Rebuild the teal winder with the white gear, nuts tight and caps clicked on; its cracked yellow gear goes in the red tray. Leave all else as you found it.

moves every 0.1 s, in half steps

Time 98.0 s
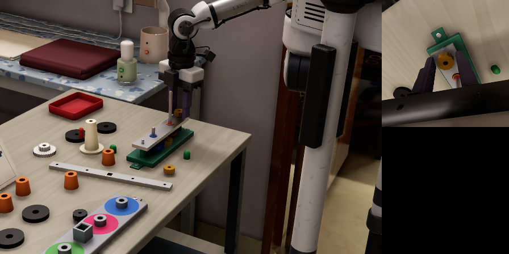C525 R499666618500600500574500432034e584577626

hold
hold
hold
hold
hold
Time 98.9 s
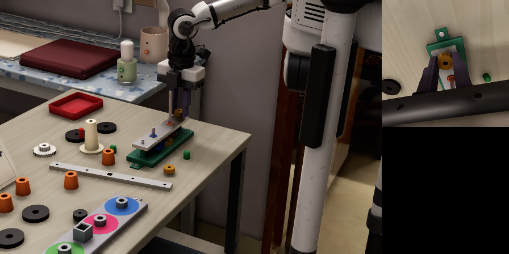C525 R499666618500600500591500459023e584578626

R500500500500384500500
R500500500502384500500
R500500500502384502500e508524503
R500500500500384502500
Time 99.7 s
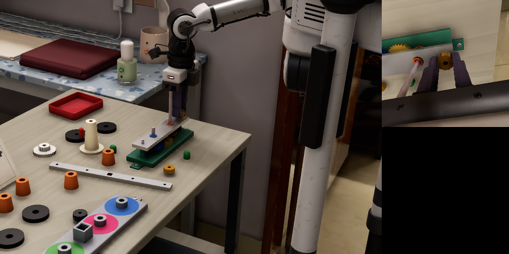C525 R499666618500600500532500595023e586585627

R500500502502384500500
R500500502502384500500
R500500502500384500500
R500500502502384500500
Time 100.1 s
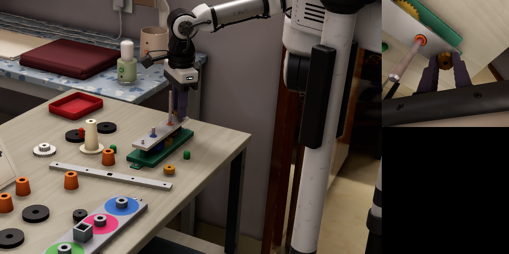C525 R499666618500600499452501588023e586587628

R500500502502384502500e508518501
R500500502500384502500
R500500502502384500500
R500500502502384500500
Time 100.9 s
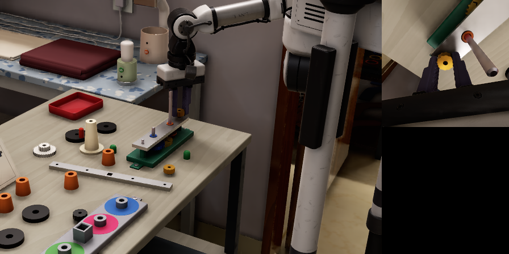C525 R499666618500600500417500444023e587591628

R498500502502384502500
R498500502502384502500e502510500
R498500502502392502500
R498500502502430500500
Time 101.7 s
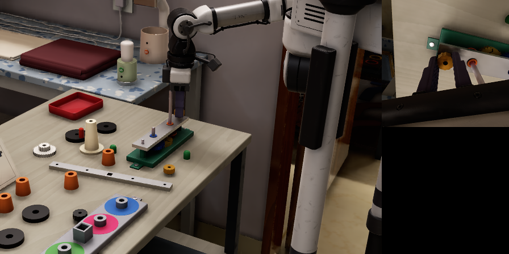C525 R499666618501600500497500400023e588593628

hold
hold
hold
R500500500500508500500
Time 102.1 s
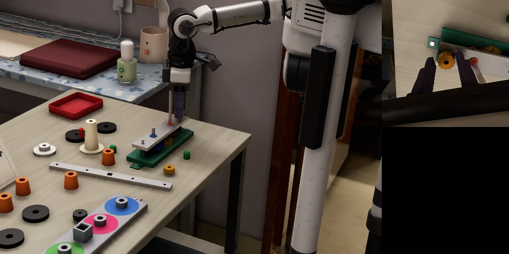C525 R499666618500600500497500400034e588593628

R500500500500546500500
R500500500500588500500
R500500498500612500500
R500500498500616500500e496498500
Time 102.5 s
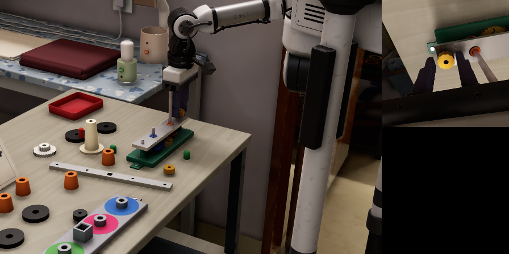C525 R499666618500600500447500415034e588592628

R500500500498616500500
R500500500498616500500
R500500500498616500500
R500500500500616500500
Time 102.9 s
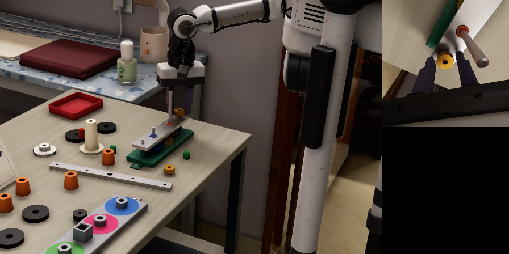C525 R499665618500600500404500472034e587591628

R500500500500616500500
R500500500500616500500
R500500500500616500500
R500500500500616500500
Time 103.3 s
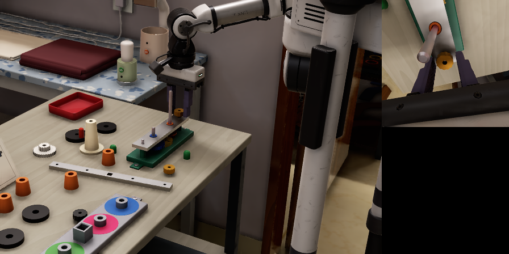C525 R499666618500600500421500561034e587589628

R500500500498616502500
R500500500498616502500
R502500500500616500500
R500500500500616498500
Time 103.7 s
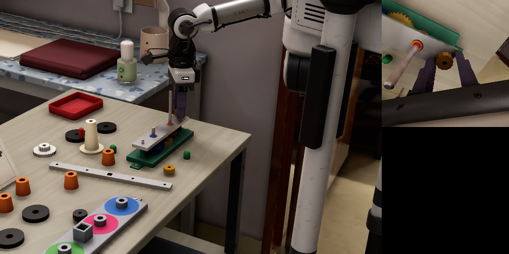C525 R499665618500600500481500598034e587586628

R500500500498616500500
R500500500500616500500e500496500
R500500500500616500500
R500500498500616500500
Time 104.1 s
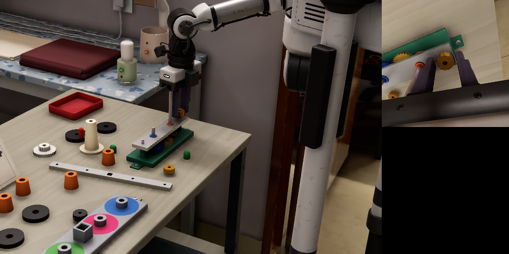C525 R499665618500600500560500580034e586584627

R500500500500616500500
R500500500500616500500
R500502500498616500500
R500500500498616500500
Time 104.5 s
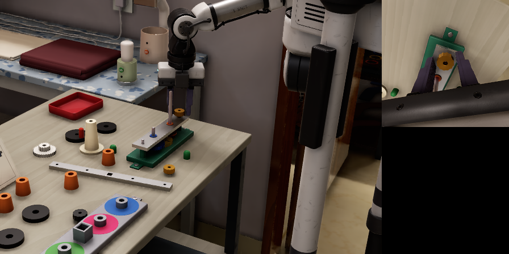C525 R499666618500600500600500498034e585581627

R500500500500616500500
R500500500500608500500
R500500500500568500500
R500500500500526500500
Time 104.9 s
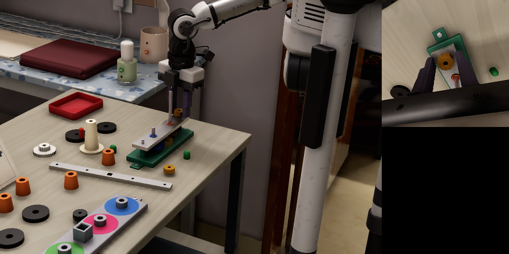C525 R499666618500600500575500434034e584577626

hold
R500500500500500500466
hold
hold
hold
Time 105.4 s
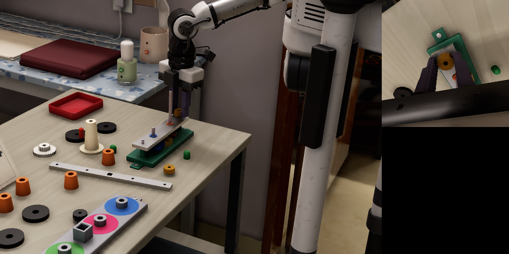C525 R499666618500600500574500432024e584577626

hold
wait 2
R500498500
R500494500500494500500
R500494500500458500500
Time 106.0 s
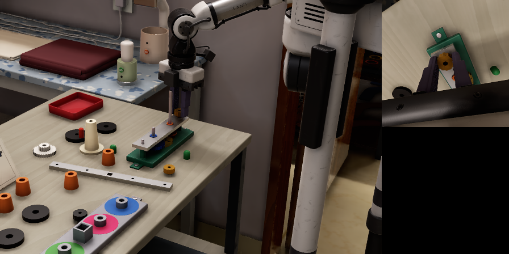C525 R499666618500600500577500436023e584577626

R500494500500420500500
R500494500500400500500
R500494500500396500500
R500494500500396500500
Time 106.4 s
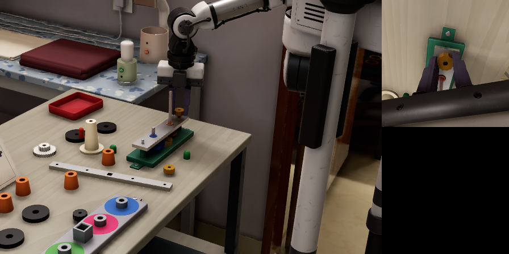C525 R499665618500600500600500492023e585580626

R500496500500396500500
R500500500500396500500
R500502500502396500500
R500500500502396500500e506520504
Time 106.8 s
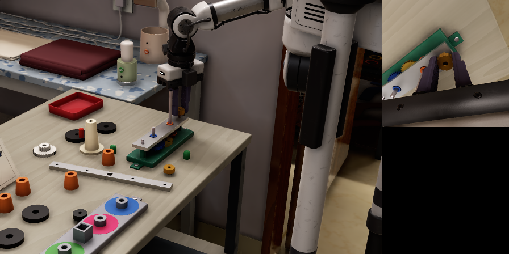C525 R499665618500600500579500562023e586583627

R500500500500396500500
R500500500500396500500
R500500500500396500500
R500500500500396500500
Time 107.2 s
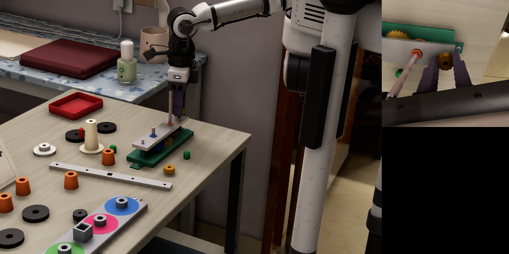C525 R499665618500600500506500600023e586586628

R500500500500396500500
R500500500500396500500
R500500500500402500500
R500500500500438500500
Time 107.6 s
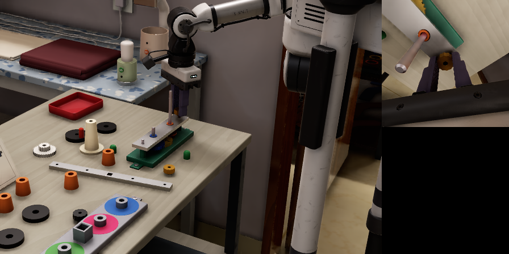C525 R499665618500600500440500580023e587588628

R500500500500476500500
hold
hold
R500490502
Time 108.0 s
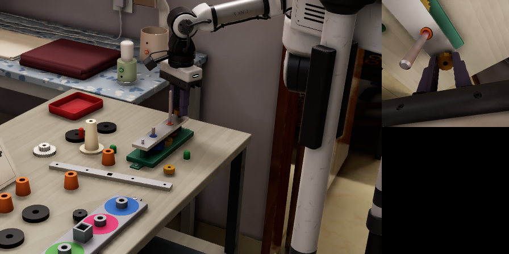C525 R499665618500600499436501577023e587588628

R500480502
R502468502
R504462500502504500500
R510470499500510500500
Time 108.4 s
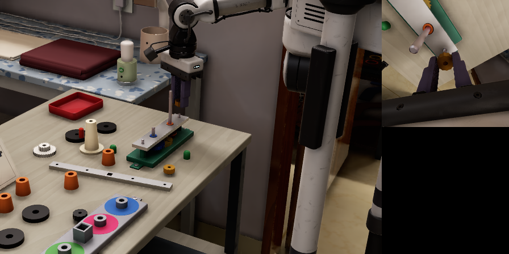C525 R499659618500600500437500578023e588585627

R516486499500518500500
R522496498500528500500
R528498498500534500500
R530500498500536500500
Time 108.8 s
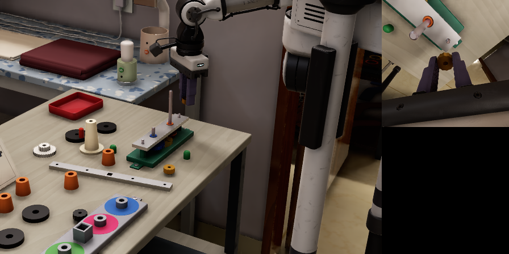C525 R504657618500600500455500589023e592583625

R532500497500538500500
R532500497500538500500
R530500498498538500500
R530500498498538500500
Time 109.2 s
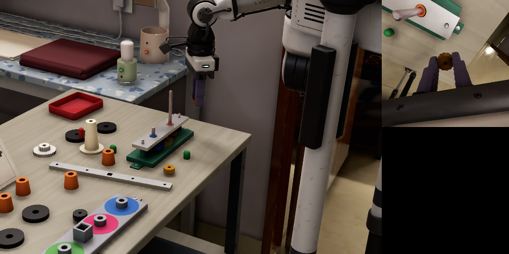C525 R510657617500600500478500598023e599581622

R530504498500538500500
R532516497500538500500
R532534497500538500500
R530560498500538500500e522528496
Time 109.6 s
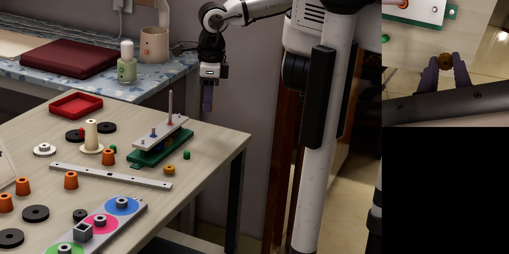C525 R517662617500600500509500600023e605581619

R528578498500536500500
R526574496500534500500
R524558496500528500500
R516540497500520500500
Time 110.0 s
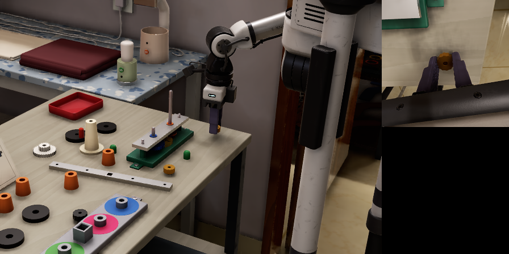C525 R522675616500600500530500595023e608588619

R510526499500512500500
hold
R500502500
hold
hold
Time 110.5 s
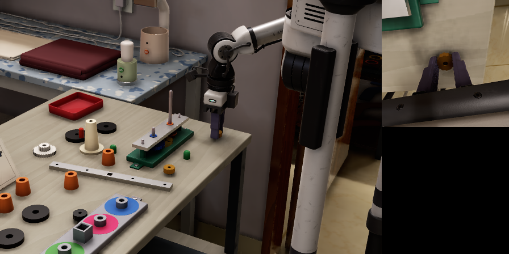C525 R523679616500600500535500594023e609590619

R500500500500500500515
hold
hold
hold
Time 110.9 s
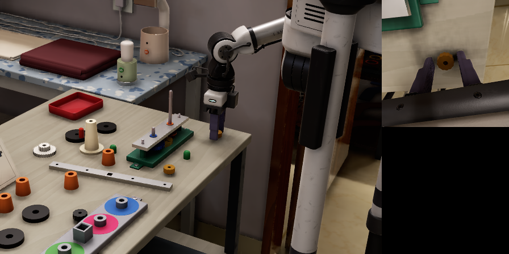C525 R523679616500600500535500594038e609590619

hold
hold
R498486500500502500500
R496466498500506500513
R492436497500514500500
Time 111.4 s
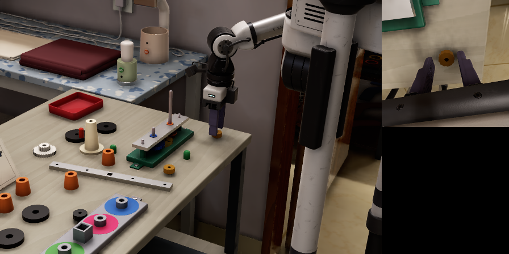C525 R523674616500600500538500593038e609588619

R487414493500522500500
R481398489500530498500
R475392488500536498500
R471394486500540500500e486464497
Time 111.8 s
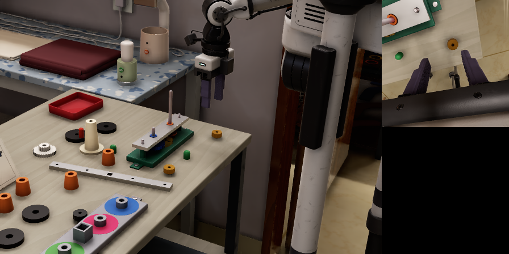C525 R519655614500600500555500584051e607577616

R473404486500540500500e486486503
R473428488498540500500e478486506
R471454486498540500500e473494512
R471478486500540500500e470512520
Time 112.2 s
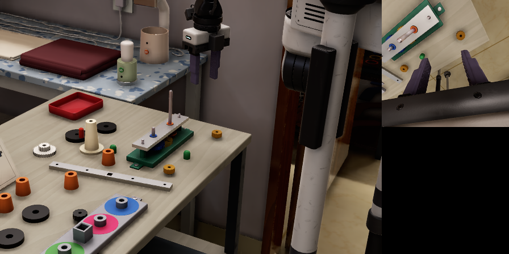C525 R512639610500600500578500562051e603574617

R473494486500540500500
R473500486500540500500
R471500486500540500500e467500515
R471500486500540500500e468518521
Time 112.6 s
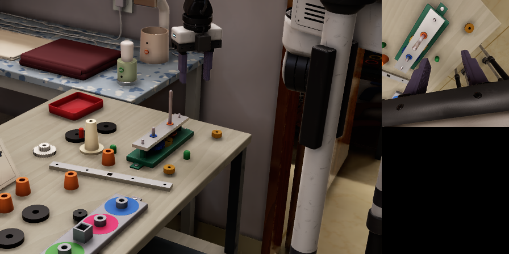C525 R506639607500600500593500537051e596574621

R471502486500540500500e467510517
R473500486500540500500
R473500486500538500500
R471500486500538502500e469510515
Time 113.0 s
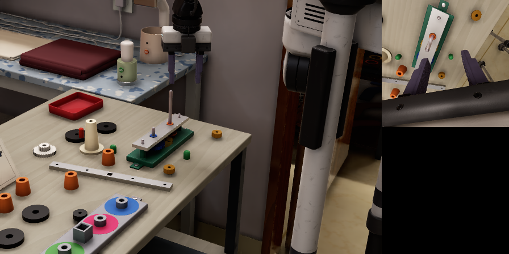C525 R500639605500600500600500509051e589573623

R471502486500540502500e467520517
R473506486498540500500e467510513
R473516486498540500500
R473540484500540500500
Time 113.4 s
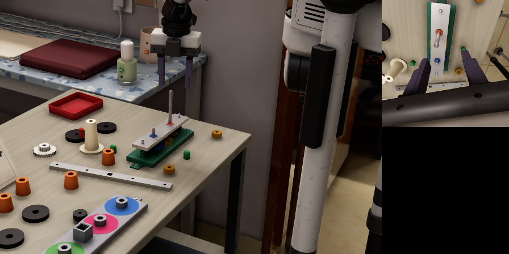C525 R494641602500600500598500480051e582575626

R473568486500538500500
R473590486500536500500
R477600488500532502500
R483588489500522502500
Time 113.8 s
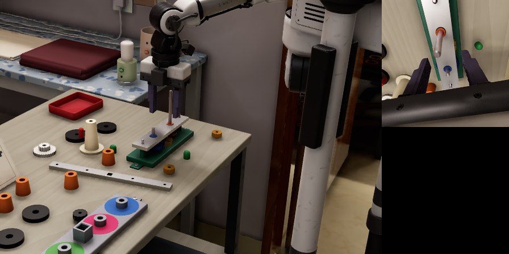C525 R489660599500600500590500457051e573579628

R491568493500512500500
R496546498500506500500e491530509
R498530500
R500514500
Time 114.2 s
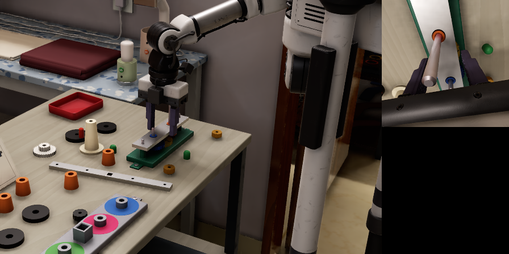C525 R488669599500600500588500453051e570586630

R500504500
hold
R500500500500500500460
R500500500500500500460
R500500500500500500460
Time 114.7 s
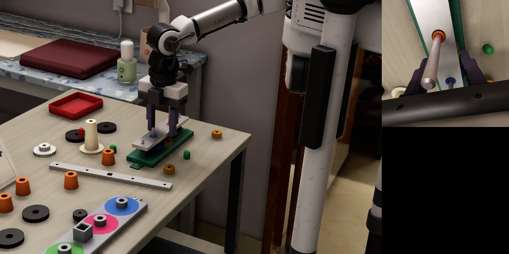C525 R488669599500600500588500453042e569586630

R500500500500500500460
R500500500500500500490
R500500500500500500490
R500500500500500500490
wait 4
R500488500
R500476500
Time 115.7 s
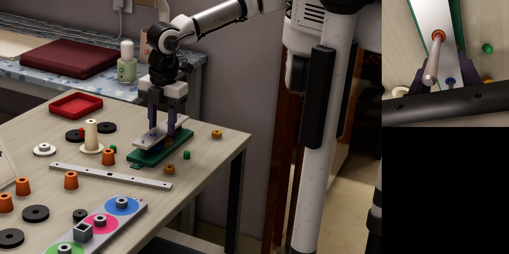C525 R488669598500600500588500453040e569585630

R500458500
R502444502
R500424502
R500410502
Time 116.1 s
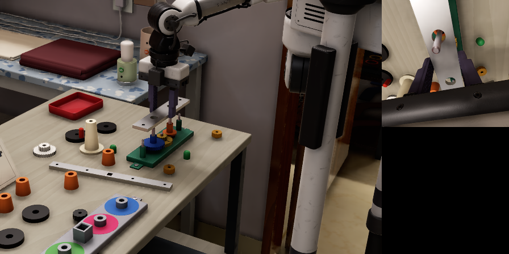C525 R488657599500600500588500453040e572579629

R500404500
R500410502e513466487
R495426508e504494498
R489448517e496518506
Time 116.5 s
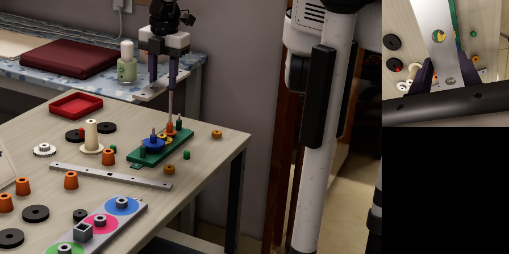C525 R488637600500600500588500453040e574573626

R477476536e485524509
R464498553
R451524568
R448546576
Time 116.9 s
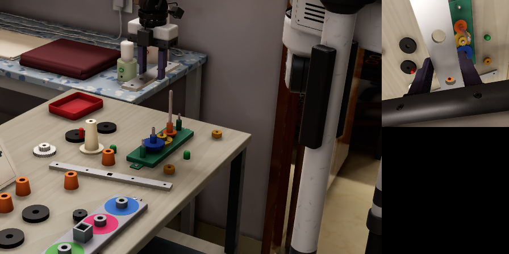C525 R480639611500600499588499453040e570578628

R451572570
R460590555
R477600534
R487602517e489560511
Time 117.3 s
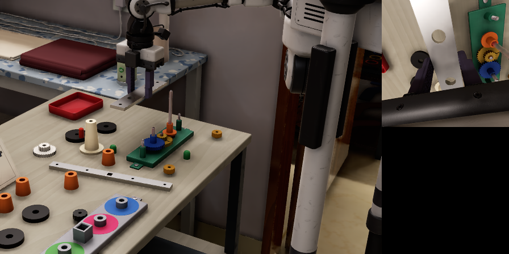C525 R473658622500600500588499453040e563587631

R494598506e491558509
R498592500
R500574498
R500556498
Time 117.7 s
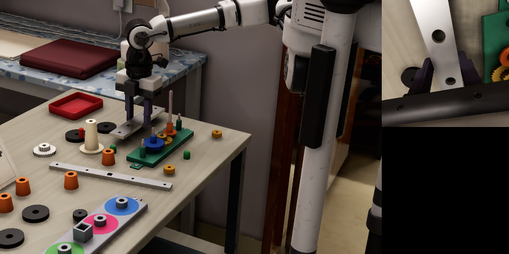C525 R473674622500600500588500453040e561598632

R500536500
R500522500
hold
R500502500
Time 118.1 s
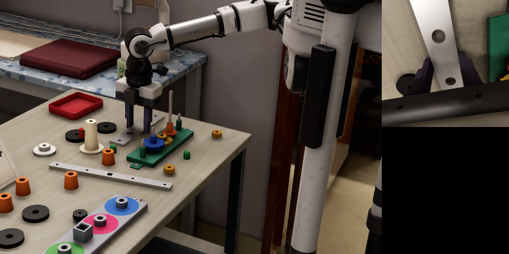C525 R473680622500600500588500453040e560600632

R500500500
hold
R500500500500500500511
hold
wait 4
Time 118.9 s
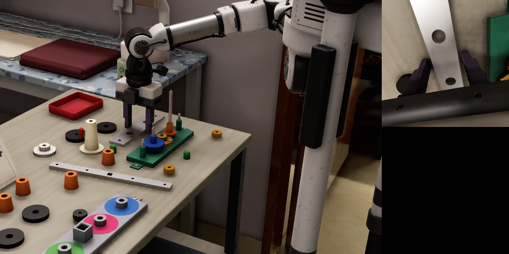C525 R473680622500600500588500453051e560600632

R500486500
R502466498
R505436492
R508414479500500500477
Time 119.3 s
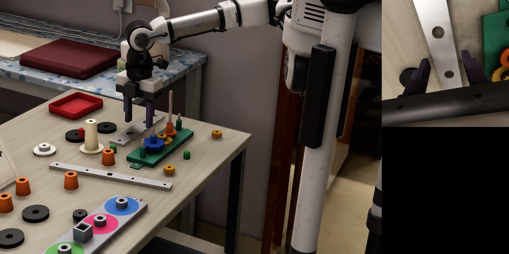C525 R473673621500600500588500453051e561597632

R516414453
R526430426
R533456405
R536480397
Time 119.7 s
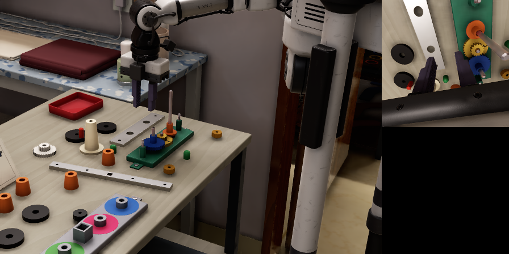C525 R478658607500600500588500453028e564587631

R532496403
R528502420
R518518448
R508536473
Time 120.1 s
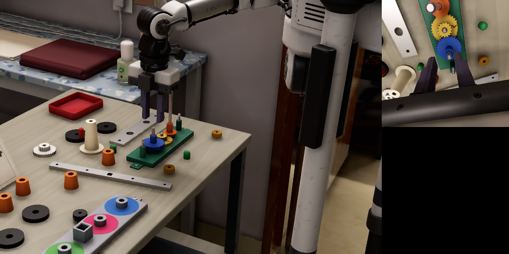C525 R483659591500600501588500453028e563585630

R501552488
R500556496498498500500e494534506
R500546500e496532504
R500530500e496520502
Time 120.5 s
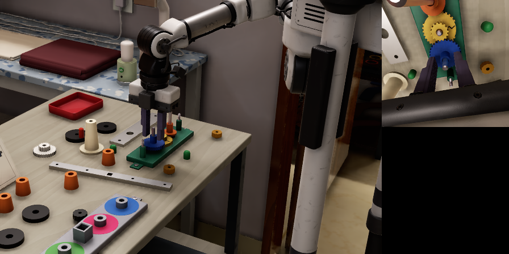C525 R483669589500600499589500454028e562591631

R500514500e500508502
hold
hold
R500500500500500500472
hold
